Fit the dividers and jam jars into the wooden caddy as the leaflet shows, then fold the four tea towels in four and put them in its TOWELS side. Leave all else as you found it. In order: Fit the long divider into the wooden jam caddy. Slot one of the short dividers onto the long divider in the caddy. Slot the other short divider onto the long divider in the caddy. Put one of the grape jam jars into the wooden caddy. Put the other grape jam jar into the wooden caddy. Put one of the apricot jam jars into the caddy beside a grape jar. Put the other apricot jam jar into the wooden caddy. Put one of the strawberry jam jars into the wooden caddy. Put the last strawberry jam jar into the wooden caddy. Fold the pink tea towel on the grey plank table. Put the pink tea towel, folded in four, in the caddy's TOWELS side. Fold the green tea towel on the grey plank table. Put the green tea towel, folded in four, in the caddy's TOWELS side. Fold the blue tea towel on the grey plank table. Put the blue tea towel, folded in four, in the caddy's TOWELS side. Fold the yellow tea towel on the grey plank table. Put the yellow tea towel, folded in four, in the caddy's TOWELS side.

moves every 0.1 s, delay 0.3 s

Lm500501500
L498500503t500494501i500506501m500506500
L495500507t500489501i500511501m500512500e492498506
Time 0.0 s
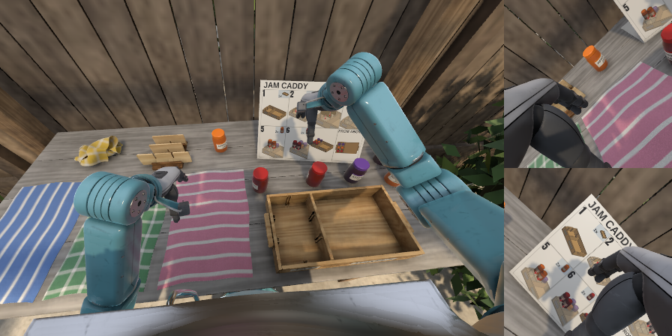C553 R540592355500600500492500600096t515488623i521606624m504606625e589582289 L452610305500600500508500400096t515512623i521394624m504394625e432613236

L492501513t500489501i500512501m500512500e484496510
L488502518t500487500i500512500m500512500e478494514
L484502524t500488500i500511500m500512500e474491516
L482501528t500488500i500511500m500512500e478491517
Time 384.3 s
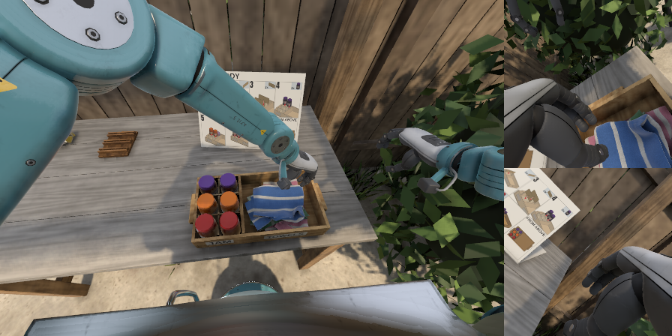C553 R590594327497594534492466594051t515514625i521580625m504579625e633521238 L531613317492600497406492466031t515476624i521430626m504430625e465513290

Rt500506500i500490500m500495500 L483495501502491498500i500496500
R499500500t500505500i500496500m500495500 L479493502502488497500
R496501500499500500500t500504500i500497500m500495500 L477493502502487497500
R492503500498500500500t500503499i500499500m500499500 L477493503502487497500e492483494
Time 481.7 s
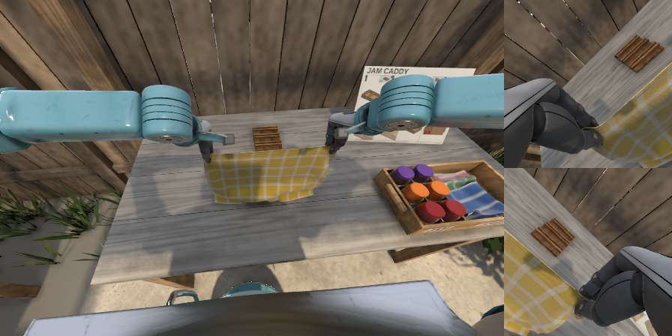C553 R555595335500600495492505600000t513540624i521547625m506551627e619525279 L471595328500600494509494401000t515460625i522451625m507449626e401540289

R498523523 L498524523
R498523523501500500500 L497523523501500499500
R498522523503500500500 L497522523503500499500e508509503
R499521523505500501500 L498521523504500500500
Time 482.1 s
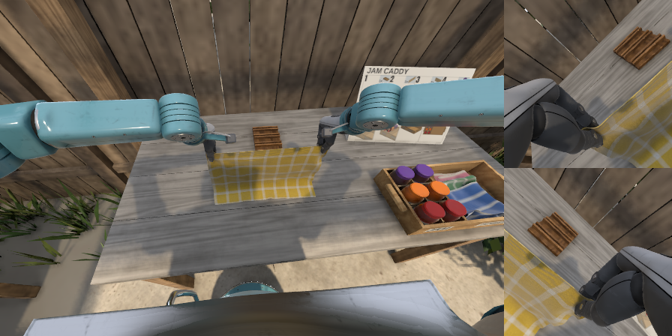C553 R554605345501600492492508599000t513540624i521547625m506551627e613529286 L470605337500600492509492401000t515460625i522451625m507449626e403545290

R499519520505500501500 L498518522505500500500
R499516517504500500500e489508509 L498516518504500500500
R499511513503500500500 L498512513503500500500
R499507509 L499508509502500500500
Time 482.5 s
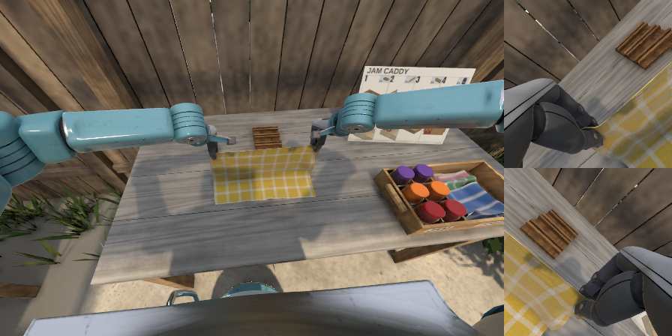C553 R553614355500600495492505600000t513540624i521547625m506551627e608534292 L469614347500600495509495400000t515460625i522451625m507449626e407550291

R500504504
R500501501501500500500
L499500500
hold
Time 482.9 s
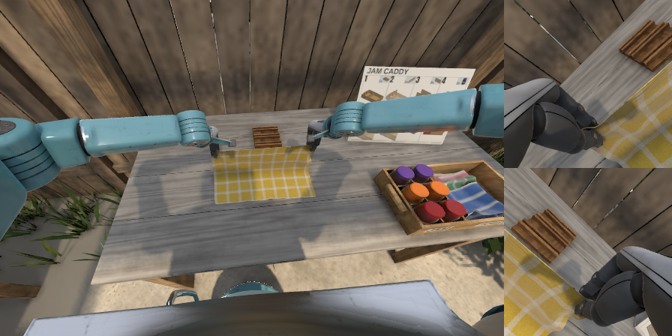C553 R553620360500600499492501600000t513540624i521547625m506551627e604537295 L468620353500600499509499400000t515460625i522451625m507449626e409553292

hold
hold
R501501498502500500500 L500500498502500501500
R501501495504500501500 L500501495505500501500
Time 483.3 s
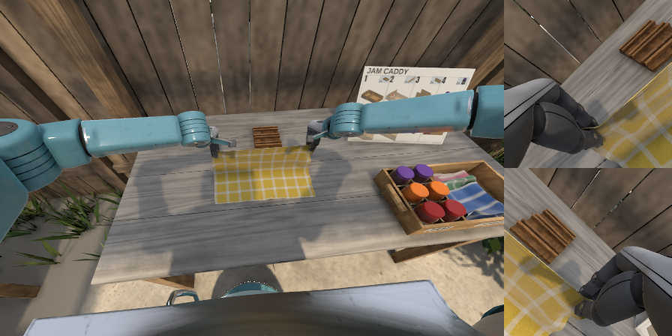C553 R552620361500600500492500600000t513540624i521547625m506551627e604537295 L468620353500600500509500400000t515460625i522451625m507449626e409553292

R500502491507500501500 L500502491507500501500
R501502489510500501500 L500502488509500501500
R501503486512500501500 L501503486512500501500
R501504484513500501500 L501505484513500501500
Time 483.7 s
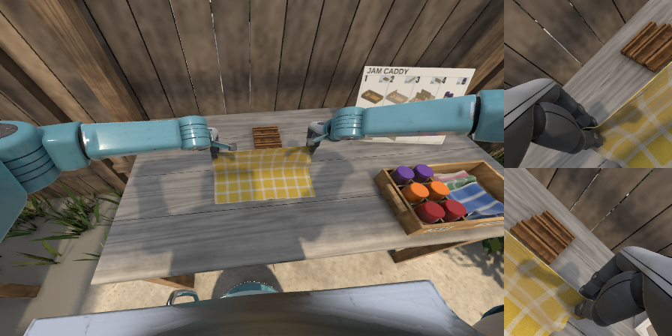C553 R553620360499600504492496600000t513540624i521547624m506551627e605538294 L468621352499600504509504400000t515460625i522451625m507449626e408554291

R501508482514500501500 L501507482514500501500
R501510481514500501500 L501510481514500501500e498515494
R502513479514500501500 L502513480514500501500
R502514479515499502500 L502515480514500501500
